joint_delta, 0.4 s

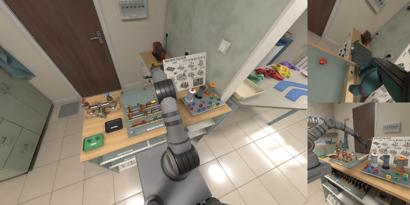R joints -2 46 -15 71 -6 29 28, 657 -104 963, 0 0 -100, 88 -48 0, 33, tips 12 16 104, 18 62 105, 3 62 105. Torso joints 579. Base. Head -19 51. Camera 12 134 1546, 60 -20 -78, -32 -95 0

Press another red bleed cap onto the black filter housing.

R493677559261506544454501t500500500i500499499m500500499
